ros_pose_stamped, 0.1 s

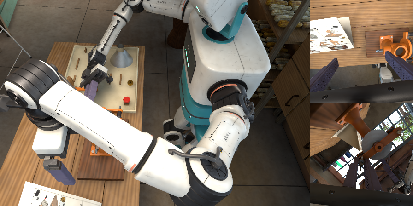R 504 99 160, 1 100 0, -66 1 75, 16. L 470 350 311, 0 0 -100, 4 -100 0, 128. Base. Camera 305 577 835, -6 -59 -80, -100 2 6
right_pose: {position: {x: 0.5043, y: 0.0988, z: 0.1605}, orientation: {x: -0.247, y: 0.663, z: 0.659, w: 0.256}}
right_gripper: {position: 0.0158}
left_pose: {position: {x: 0.4702, y: 0.3501, z: 0.3108}, orientation: {x: -1.000, y: -0.020, z: 0.002, w: 0.002}}
left_gripper: {position: 0.1280}
base: {forward: 0.0000, left: 0.0000, turn_left: 0.000}

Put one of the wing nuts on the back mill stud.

right_pose: {position: {x: 0.5036, y: 0.1006, z: 0.1596}, orientation: {x: -0.091, y: 0.702, z: 0.699, w: 0.100}}
right_gripper: {position: 0.0001}
left_pose: {position: {x: 0.4703, y: 0.3504, z: 0.3106}, orientation: {x: -1.000, y: -0.020, z: 0.002, w: 0.001}}
